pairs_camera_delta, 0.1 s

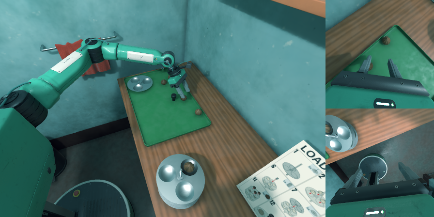R -46 295 281, 4 67 74, 16 73 -66, 110. L 125 -88 889, 47 77 43, -54 64 -55, 50. Base. Camera 706, -4 -67 -74

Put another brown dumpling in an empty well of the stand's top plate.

R: position x=+0 y=+0 z=+0 | L: position x=+3 y=-19 z=+35 rotation rx=-0.1 ry=-3.7 rz=-4.5 | base forward=+0 left=+0 turn_left=+0.0
